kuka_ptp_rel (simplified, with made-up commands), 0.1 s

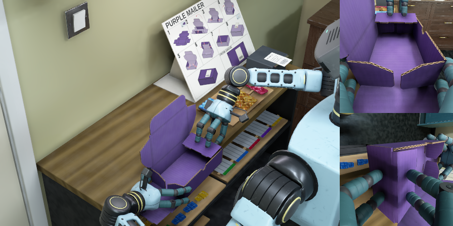R joints 53 42 -60 99 99 -67 -54, 460 -40 860, -8 70 -71, -7 71 70, 32, tips 18 -26 130, 19 22 130, -19 22 130, -19 -25 130. L joints 6 35 -9 94 107 -77 8, 444 146 828, 8 -95 -29, -100 -9 1, 112, tips 18 68 130, 19 -69 129, -19 -69 130, -19 69 130. Torso joints 631. Base. Camera -275 907 1879, 54 -58 -61, -73 -69 1

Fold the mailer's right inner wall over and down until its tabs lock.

R: PTP_REL {A1 -4.20, A2 -0.13, A3 3.09, A4 -2.41, A5 5.91, A6 0.50, A7 -7.02}
R: GRIP(22.6)
R: SET_thumb({thumb_x 0.0, thumb_y 1.0, thumb_z -0.2})
R: SET_index({index_x 0.0, index_y -1.0, index_z -0.4})
L: GRIP(106.0)
